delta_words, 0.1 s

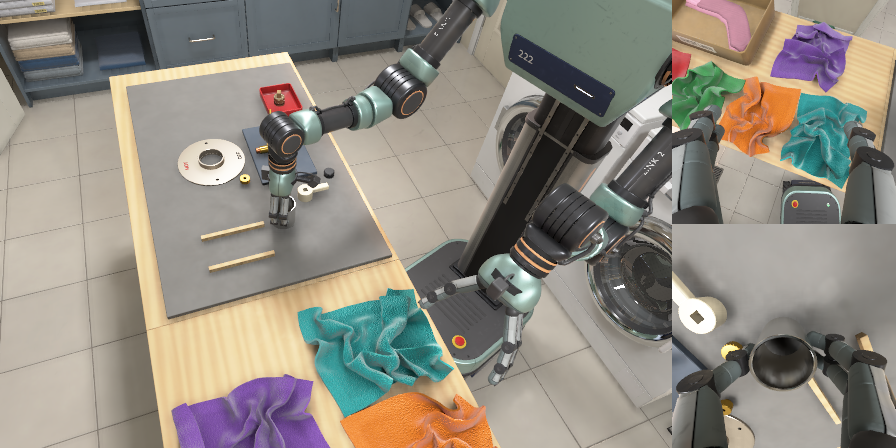R -62 877 740, 0 100 0, -13 0 -99, 50, tips 0 -36 145, 12 31 146, -12 32 146. L 241 664 325, -45 82 -36, -62 0 79, 126, tips 0 75 145, 12 -74 147, -12 -74 147. Base. Camera 933, 6 78 62, 100 -7 0

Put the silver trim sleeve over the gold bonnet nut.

R up 3 near 1 close 15t500521495i500484496m500483496 L right 0 tipaway 0 B500500500
